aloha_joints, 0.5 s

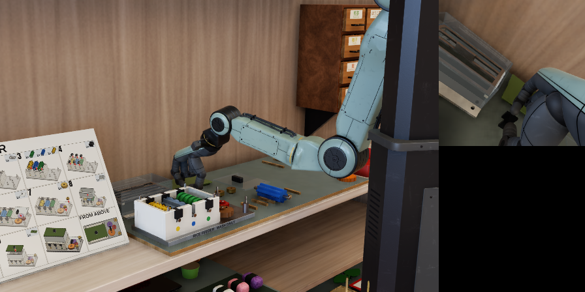R joints -45 11 93 -8 -64 12, 506 410 44, 5 4 -100, 83 55 6, 8, tips 23 36 129, 25 71 131, 8 55 76, -13 51 68. Torso joints 701. Base. Camera -1117 628 579, 95 -18 -24, -19 -98 1
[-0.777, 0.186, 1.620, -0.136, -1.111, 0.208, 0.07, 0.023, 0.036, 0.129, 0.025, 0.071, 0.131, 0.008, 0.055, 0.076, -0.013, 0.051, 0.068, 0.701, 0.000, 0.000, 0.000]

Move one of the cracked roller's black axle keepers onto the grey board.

[-0.782, 0.177, 1.578, -0.146, -1.055, 0.223, 0.08, 0.023, 0.035, 0.129, 0.024, 0.072, 0.131, 0.008, 0.054, 0.076, -0.013, 0.051, 0.068, 0.701, 0.000, 0.000, 0.000]
